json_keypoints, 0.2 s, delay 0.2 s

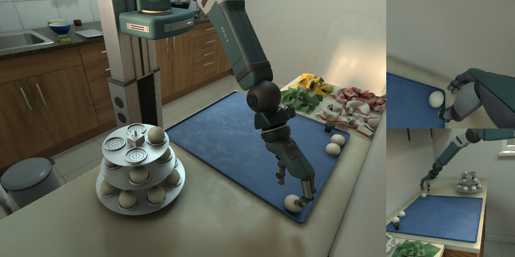R 740 -345 69, 12 4 -99, 81 -57 8, 49, tips 15 15 125, 21 79 126, 4 79 126. Base. Camera 701 -770 494, -40 70 -59, 85 52 3
{"arm": {"points": [725.4, -349.6, 188.4, 711.4, -325.2, 66.7, 767.8, -365.0, 71.9], "thumb": [15.0, 14.7, 125.0], "index": [20.8, 78.7, 125.5], "middle": [4.4, 79.1, 125.6]}, "base": [0.0, 0.0, 0.000]}

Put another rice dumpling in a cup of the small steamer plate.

{"arm": {"points": [740.2, -344.4, 176.1, 727.0, -320.4, 54.3, 783.9, -359.5, 60.1], "thumb": [15.1, 14.3, 124.9], "index": [20.7, 78.9, 125.5]}}
